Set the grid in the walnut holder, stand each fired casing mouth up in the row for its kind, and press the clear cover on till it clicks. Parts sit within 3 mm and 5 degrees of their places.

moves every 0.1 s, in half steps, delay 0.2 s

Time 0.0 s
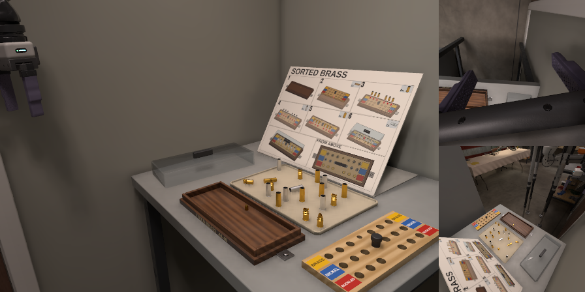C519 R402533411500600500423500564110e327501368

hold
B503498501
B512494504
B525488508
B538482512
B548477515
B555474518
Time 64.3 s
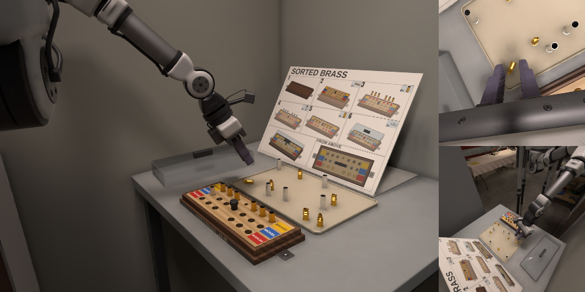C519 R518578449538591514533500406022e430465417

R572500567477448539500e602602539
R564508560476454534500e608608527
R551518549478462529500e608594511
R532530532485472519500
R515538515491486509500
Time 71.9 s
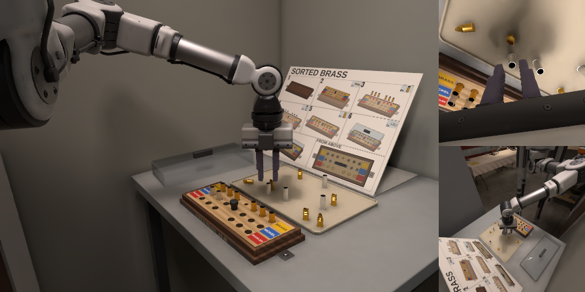C519 R524584428500600500598500478022e439492427

R500522498
R500528498
R500522500
R500514502
hold
hold
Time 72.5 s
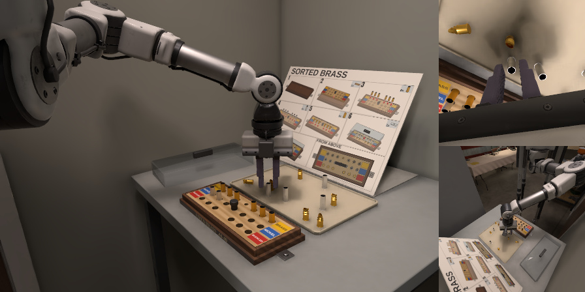C519 R524589428500600500598500478022e440495427

R500500500500500500484
hold
hold
hold
R500496500
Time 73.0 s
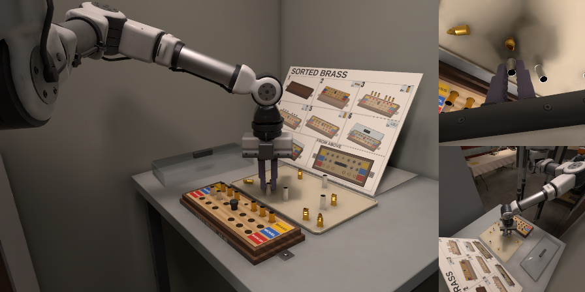C519 R524590428500600500598500478011e440495427

R498476498
R492454493
R473438482
R452438469
R429458455
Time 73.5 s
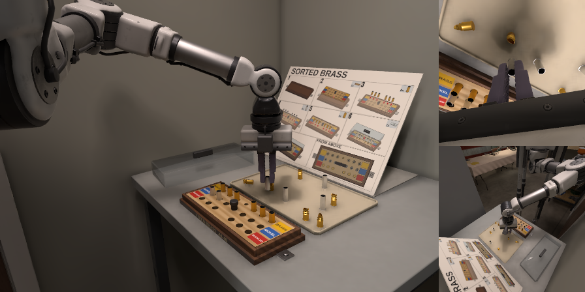C519 R523584428500600501598500478010e439492427

R415484446
R415506444
R423518451
R446532466
R471536480
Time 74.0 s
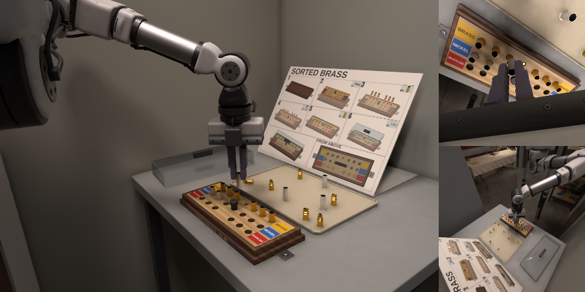C519 R504577415501600501598499478010e423482423

R491526491
R498510498
hold
hold
R500502500
R498504500
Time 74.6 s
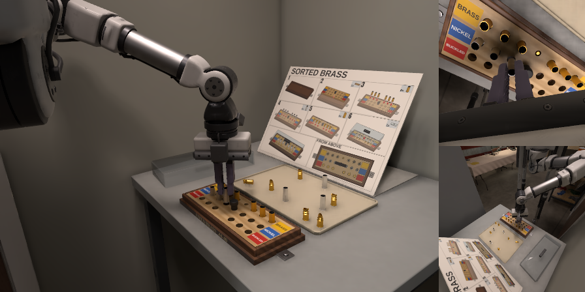C519 R499583412500600500598500478010e418483422

R498506500
R500508500
R500512500
R500512500
R500512500
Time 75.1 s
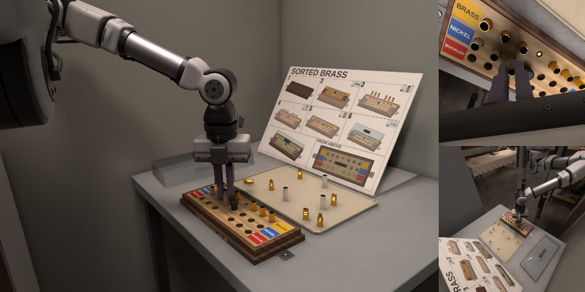C519 R498585412500600500598500478010e418484422

R500512500
R500512500500500500510
R500508500500500500509
hold
hold
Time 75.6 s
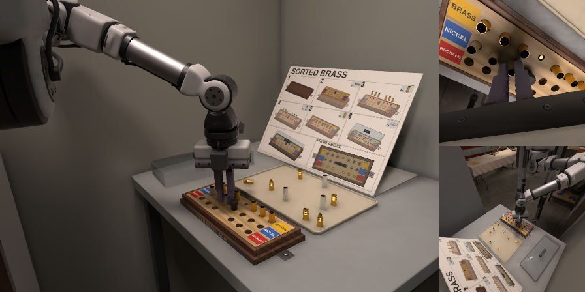C519 R498588412500600500598500478016e419486423

hold
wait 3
R502480502
R506462502
R522456505
R545466511500500500503
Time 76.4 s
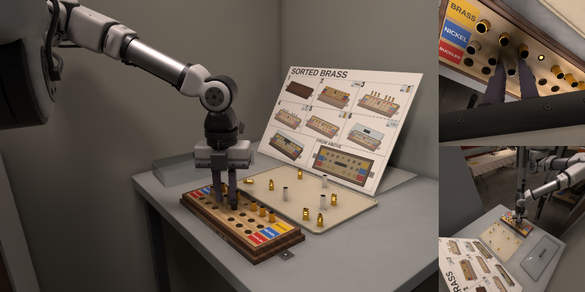C519 R499587412500600500598500478019e419485423

R573482521
R593494524
R600500527
R598502527
R587506524
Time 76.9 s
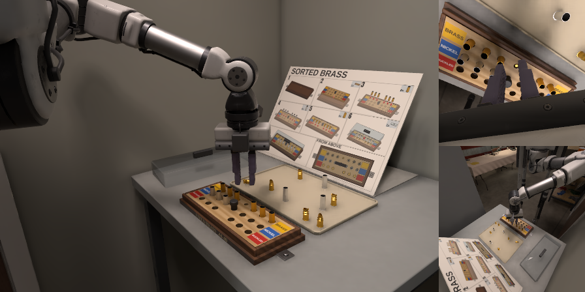C519 R512580416500600500598500478022e429484424

R573512519
R545522513
R520528505
R504520502
hold
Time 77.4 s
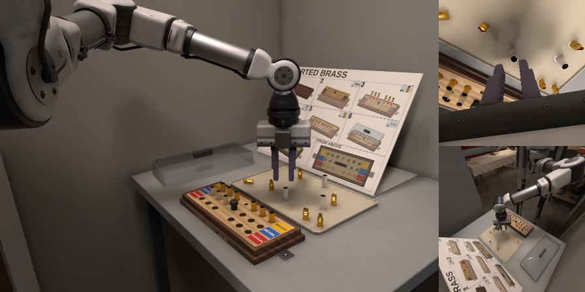C519 R532583421500600500598500478022e448492426

hold
hold
R500510500
R500520500
R500526498
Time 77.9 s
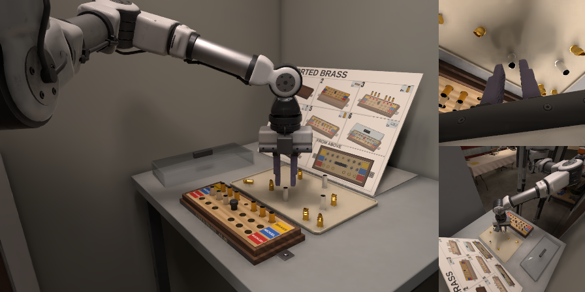C519 R533585421500600500598500478022e448492426

R500522500
R500514500
hold
hold
R500500500500500502484
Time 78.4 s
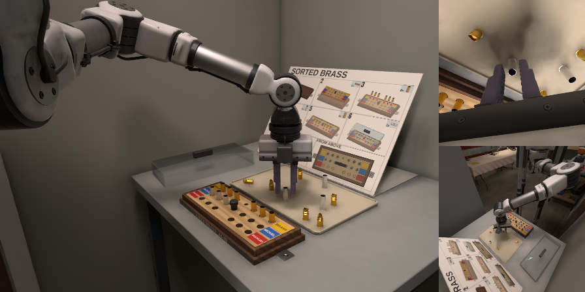C519 R533590421500600500598500478022e449495427

hold
R500500500500500500500
hold
hold
hold
R500496500
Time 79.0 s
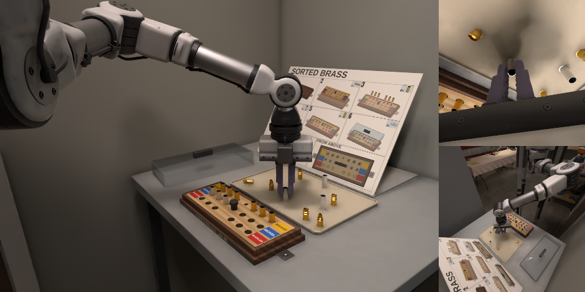C519 R532590421500600500598500478011e449495427

R500476500
R498454498
R489438489
R475438478
R450458461
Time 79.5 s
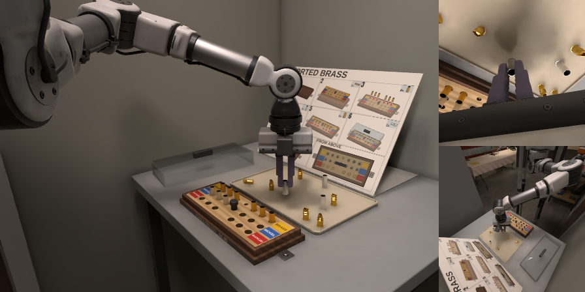C519 R532584421500600501598500478010e448492426

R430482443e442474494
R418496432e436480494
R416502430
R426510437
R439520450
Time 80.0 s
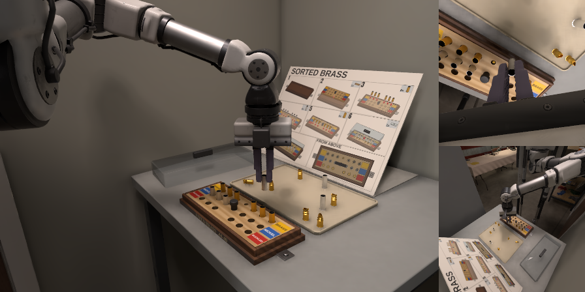C519 R517576408500600501598500478010e436484425

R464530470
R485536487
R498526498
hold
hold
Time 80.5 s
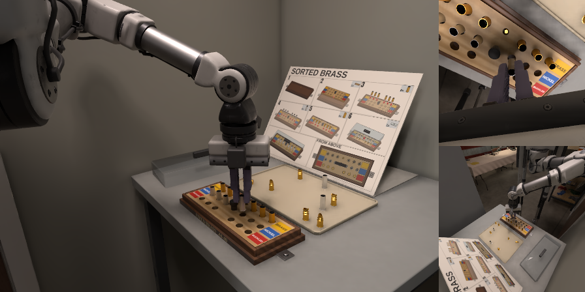C519 R507582399500600500598500478005e429483424

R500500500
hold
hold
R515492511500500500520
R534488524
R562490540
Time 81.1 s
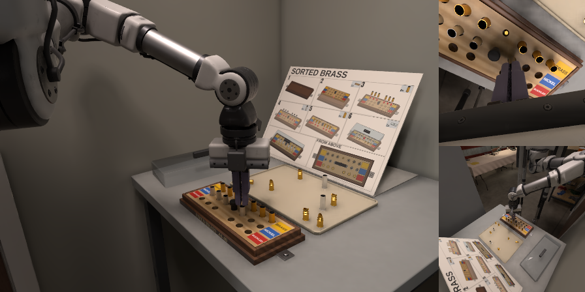C519 R507583399500600500598500478003e429484424

R579496551
R588498558
R590498560
R592500562
R592500562
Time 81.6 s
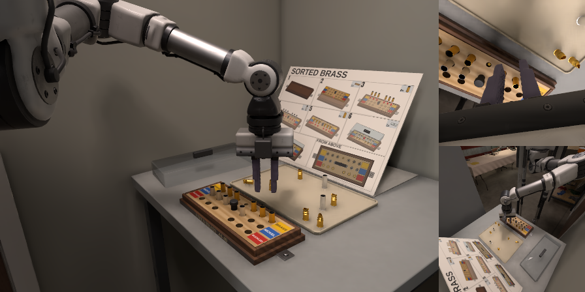C519 R524581411500600500598500478023e444488426

R592500562
R590500560
R588502560
R583506556
R563516542
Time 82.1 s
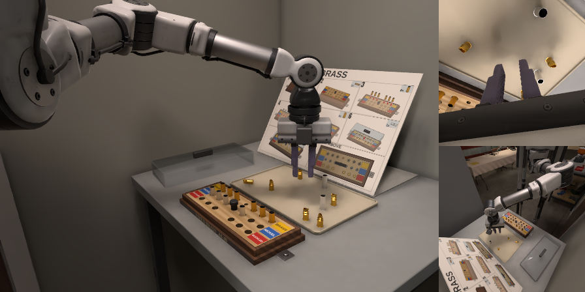C519 R547581427499600500598500478023e463496424

R540522527
R519516515
hold
hold
R498500500
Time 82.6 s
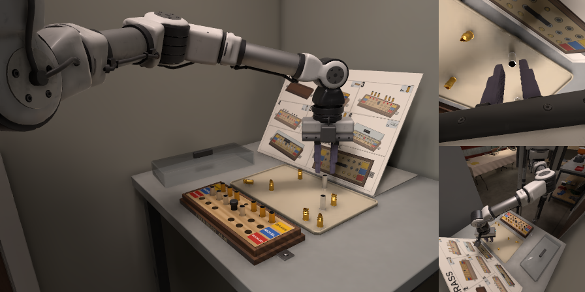C519 R559585435499600500598501478023e473501422

R500502500
R500510500
R500520498
R498524500
R500522500
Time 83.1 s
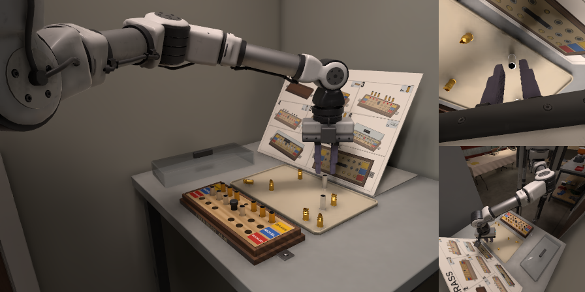C519 R559585435500600501598500478023e473502422

R500514500
hold
hold
R500500500500500500484
hold
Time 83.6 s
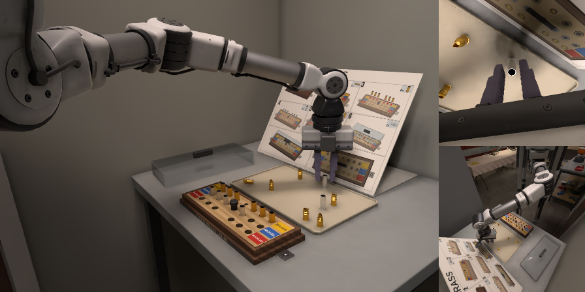C519 R559590435500600501598500478023e473504422

hold
hold
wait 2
R500496500
R500478500
R498456500
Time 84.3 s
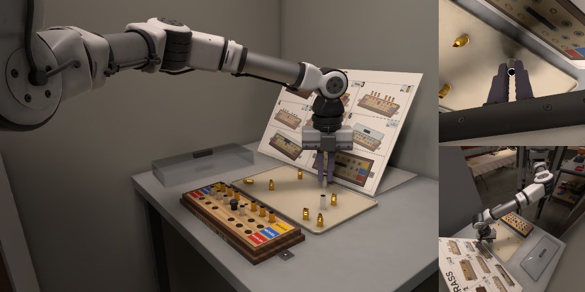C519 R559590435500600501598500478010e473504422

R490440493
R477438480
R456456463
R437480448
R424494437
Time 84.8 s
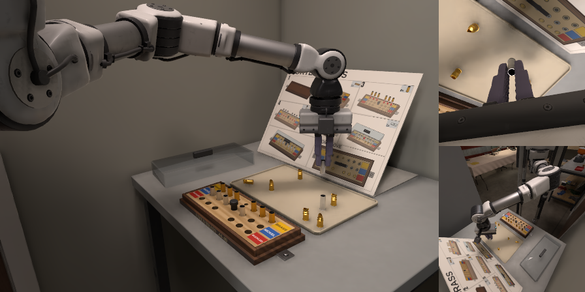C519 R556578432500600501598500478010e470497423

R418500431
R419500429
R417500428
R416500430
R416502430
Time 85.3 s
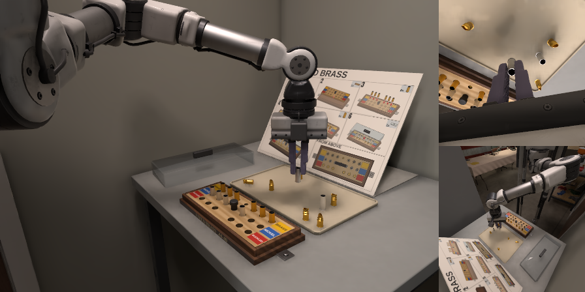C519 R537576416500600501598500478010e453488425

R416502430
R420502431
R432510441e458492497
R447520454
R468532474
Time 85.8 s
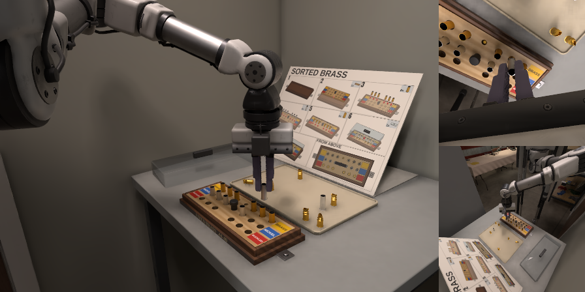C519 R516576398500600501598500478010e438481424

R487536489
R498526498
hold
hold
hold
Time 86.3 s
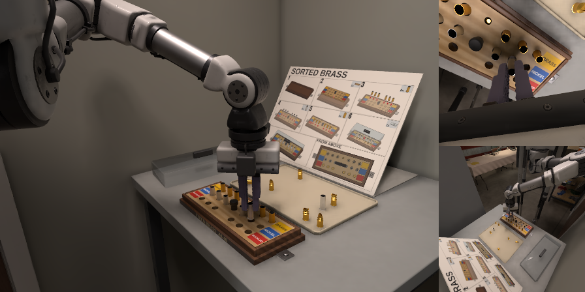C519 R510583393500600500598500478010e435484425

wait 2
R502504500
R502508500
R500512500
R500512500
R500512500
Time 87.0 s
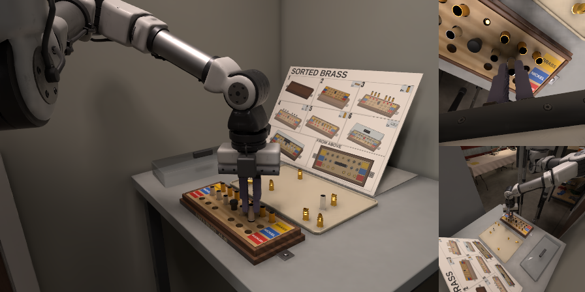C519 R511584393500600500598500478010e436484425

R500512500
R500512500500500500510
R500508500500500500509
hold
hold
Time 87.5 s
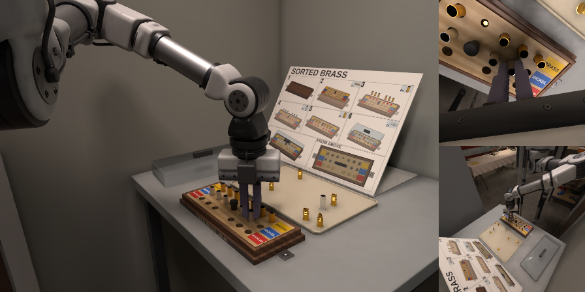C519 R511587393500600500598500478010e437486426

hold
hold
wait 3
R502478500
R508458503
R531456512
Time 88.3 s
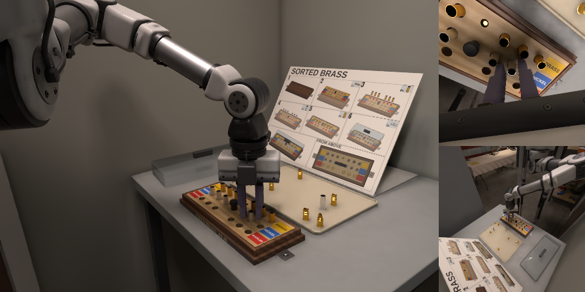C519 R511587393500600500598500478019e437487426

R561472524500500500503
R588488534
R602496539
R608498541
R607500543
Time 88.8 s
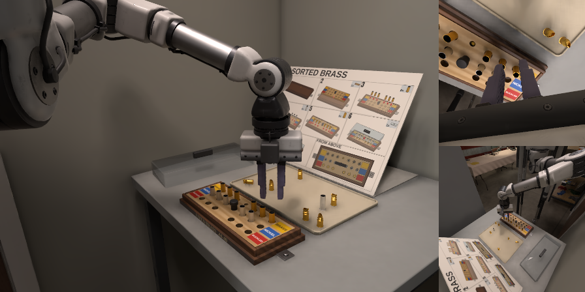C519 R524580399500600500598500478022e443484425

R600504539
R588510534
R557522522
R525530512
R506524504
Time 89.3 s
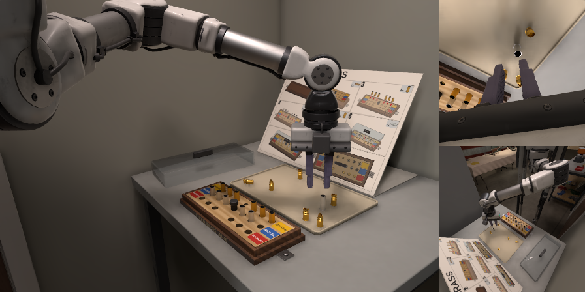C519 R549581408500600500598500478022e463492424

hold
hold
hold
R500510500
R500520500
R500526500
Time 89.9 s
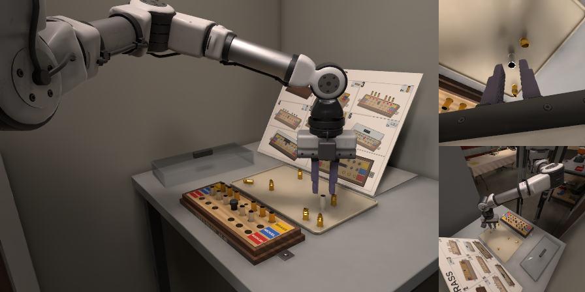C519 R550585409500600501598500478022e466495423

R500524500
hold
R500504500
hold
R500500500500500500484
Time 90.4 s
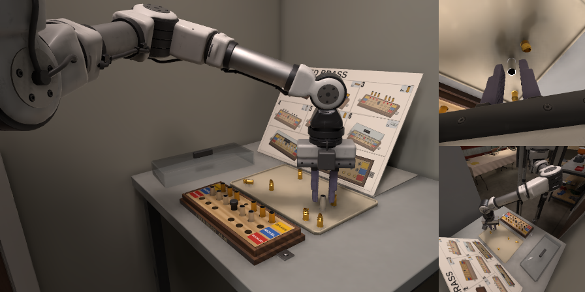C519 R550590409500600500598500478022e467497423

hold
hold
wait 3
R500488500
R500468500
R494446498
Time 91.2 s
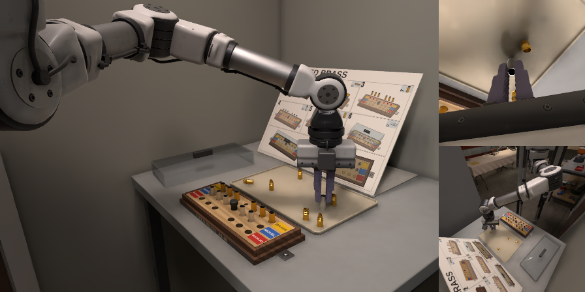C519 R550590409500600500598500478010e467497423

R483436491
R463446478
R438470464
R419490453
R409498448
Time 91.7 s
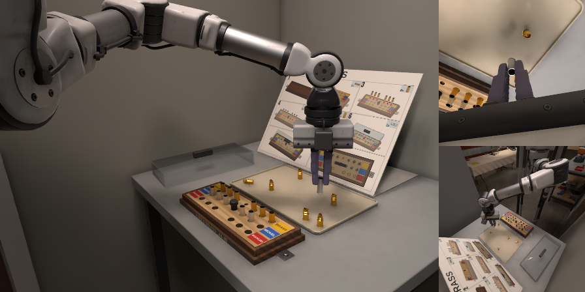C519 R547578407500600501598500478010e462490423

R407500446
R407500444
R415506448
R429516457
R452526471
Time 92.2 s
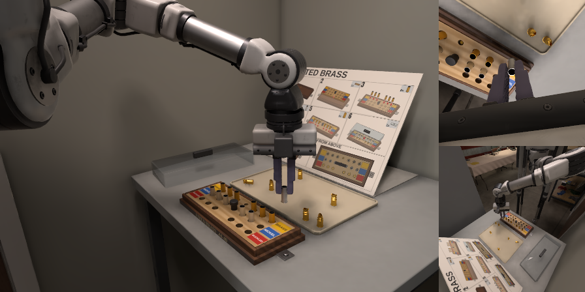C519 R525576394501600501598500478010e447482424

R477536486
R492532495
hold
hold
hold
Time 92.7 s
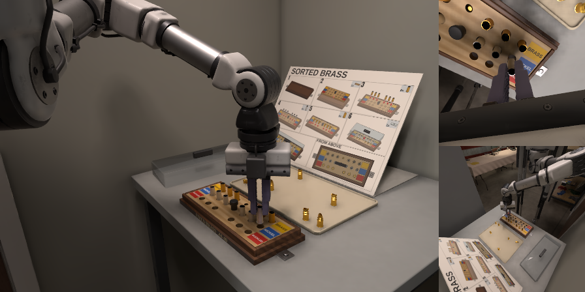C519 R514583387500600500598500478010e442483425

R502502500
hold
R502506500
R500508500
R500512500
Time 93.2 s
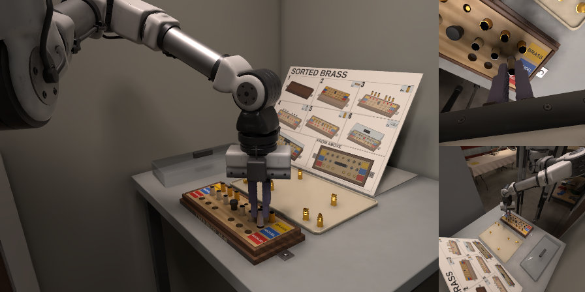C519 R514583387500600500598500478010e443483425

R500512500
R500512502
R500512502
R500512500500500500510
R500508500500500500509
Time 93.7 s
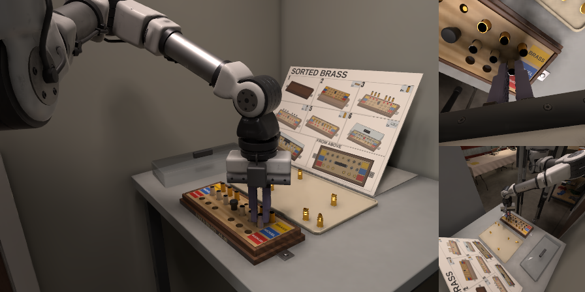C519 R514586387500600500598500478010e443485425

R500502500
hold
hold
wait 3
R500480500
R500462506498496500500
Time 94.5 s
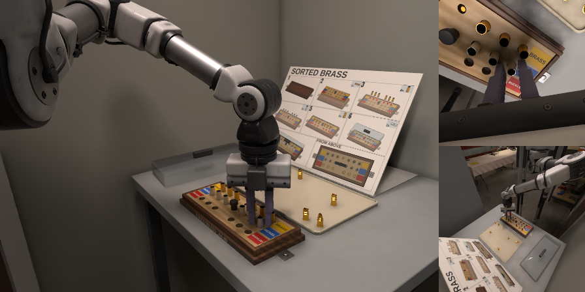C519 R514587387500600500598500478019e444486425

R498460524492484501500
R499472546486468503503
R499484572480452501500
R500494588474440498500
R500500594472434496500
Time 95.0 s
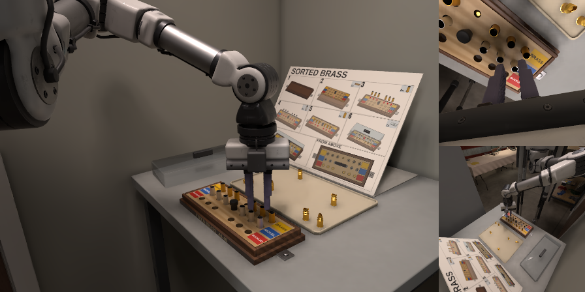C519 R514581392500600495599500489019e438483425

R500502596472434494500e434548502
R500500596473434490500
R498500596475434486500
R498500596477434482500
R500502596479434481500
